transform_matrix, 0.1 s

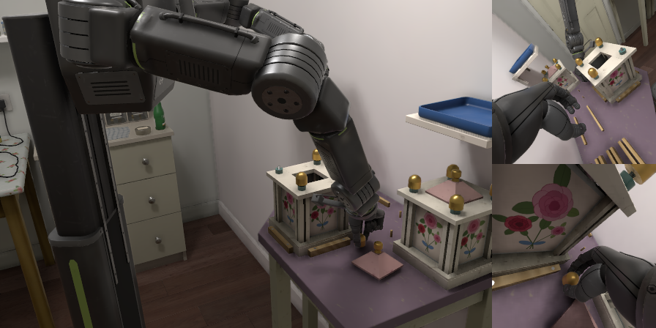R 522 -42 25, 1 0 -100, 44 90 1, 17, tips 13 25 104, 20 56 105, 5 55 105, -8 34 52, -18 34 47. L 468 231 221, 0 0 -100, -42 91 0, 25, tips 12 -20 104, 20 -58 105, 5 -58 105, -8 -33 55, -18 -33 50. Base. Camera 352 -877 555, -8 92 -37, 100 6 -6
right matrix: -0.900 0.436 0.007 0.522 0.436 0.900 0.005 -0.042 -0.004 0.007 -1.000 0.025; gripper: 0.017; thumb: 0.013 0.025 0.104; index: 0.020 0.056 0.105; middle: 0.005 0.055 0.105; ring: -0.008 0.034 0.052; little: -0.018 0.034 0.047
left matrix: -0.906 -0.423 0.001 0.468 -0.423 0.906 -0.002 0.231 0.000 -0.002 -1.000 0.221; gripper: 0.025; thumb: 0.012 -0.020 0.104; index: 0.020 -0.058 0.105; middle: 0.005 -0.058 0.105; ring: -0.008 -0.033 0.055; little: -0.018 -0.033 0.050
base: 0.000 0.000 0.000

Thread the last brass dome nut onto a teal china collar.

right matrix: -0.900 0.435 0.014 0.522 0.435 0.898 0.059 -0.043 0.013 0.059 -0.998 0.077; gripper: 0.003; thumb: 0.014 0.037 0.101; index: 0.019 0.049 0.103; middle: 0.005 0.049 0.102; ring: -0.008 0.034 0.051; little: -0.018 0.033 0.045
left matrix: -0.906 -0.423 0.002 0.468 -0.423 0.906 -0.001 0.231 -0.001 -0.002 -1.000 0.221; thumb: 0.013 -0.020 0.104
